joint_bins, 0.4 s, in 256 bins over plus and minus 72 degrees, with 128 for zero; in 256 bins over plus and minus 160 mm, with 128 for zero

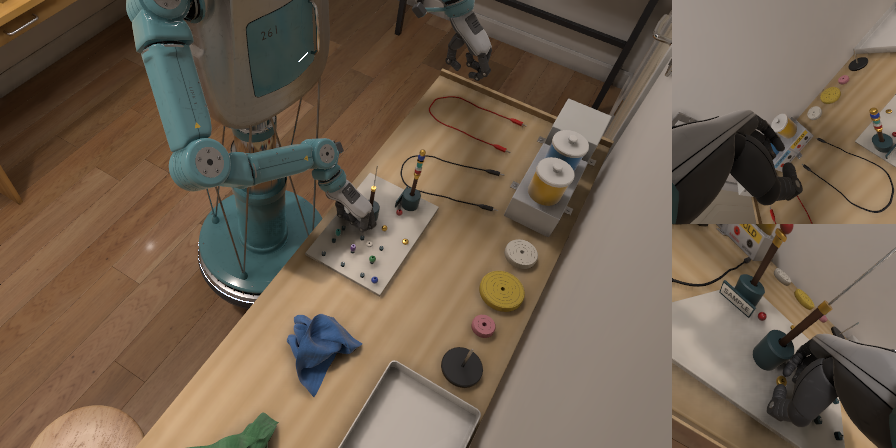R joints 50 27 -94 96 9 -65 85, 426 -76 8, 0 0 -100, 99 11 0, 7, tips 17 31 106, 18 63 107, 6 43 75. L joints 82 60 -76 127 53 -81 67, 459 231 304, 0 0 -100, -100 0 0, 12, tips 17 -28 107, 18 -66 108, 6 -43 74. Torso joints 400. Base. Camera 891 -759 1133, -36 47 -81, 75 66 5

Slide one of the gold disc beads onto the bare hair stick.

128 128 128 128 128 128 128 5 128 128 128 128 126 128 128 128 128 128 128 128 128 128 128 128 31 128 128 128 128 128 128 128 128 128 128 128 128 128
